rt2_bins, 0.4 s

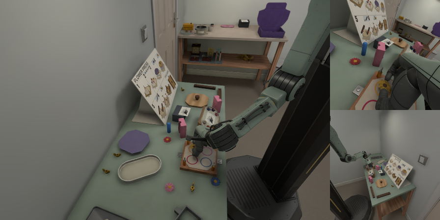R 506 47 31, 25 -11 -96, -32 -95 2, 14, tips 23 33 128, 24 78 131, 8 53 83, -13 49 74. Base. Camera 704 552 677, -11 -77 -62, -98 17 -4

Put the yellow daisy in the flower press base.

0 128 128 120 128 128 128 229 128 128 128 128 128 128 128 128 128 128 128 128 128 128 128
